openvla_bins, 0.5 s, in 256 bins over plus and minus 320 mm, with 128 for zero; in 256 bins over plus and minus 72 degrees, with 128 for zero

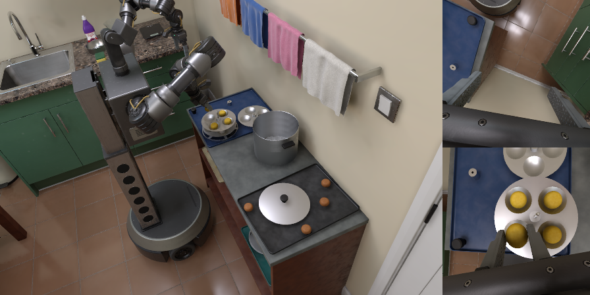R -70 -216 1718, 46 44 77, 57 51 -64, 35. L -229 -563 1884, 12 71 69, -53 -54 65, 110. Base. Camera 1184, -12 -71 -69

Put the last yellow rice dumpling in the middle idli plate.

128 135 137 128 127 128 77 128 128 128 128 128 128 255 128 128 128
